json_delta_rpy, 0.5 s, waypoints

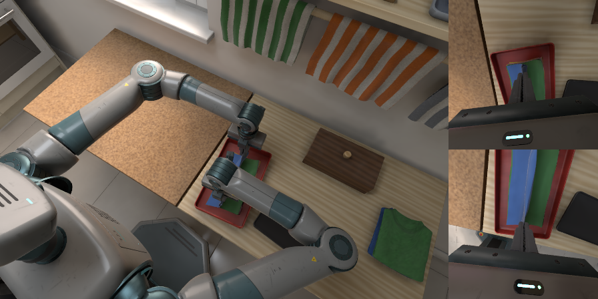R 415 -132 867, 0 0 -100, 24 -97 0, 2. L 608 -83 867, 0 1 -100, 24 -97 -1, 3. Base. Camera 232 -290 1779, 33 27 -90, 62 -78 -1

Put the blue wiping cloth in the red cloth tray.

{"right": {"position": {"x": 6.9, "y": -28.3, "z": -28.5}, "rotation": {"roll": -0.1, "pitch": -0.1, "yaw": 0.0}, "grip": 0.00}, "left": {"position": {"x": 6.7, "y": -28.2, "z": -28.3}, "rotation": {"roll": -0.2, "pitch": -0.2, "yaw": 0.0}, "grip": 0.03}, "base": {"forward": 0.1, "left": 0.0, "turn_left": 0.0}}
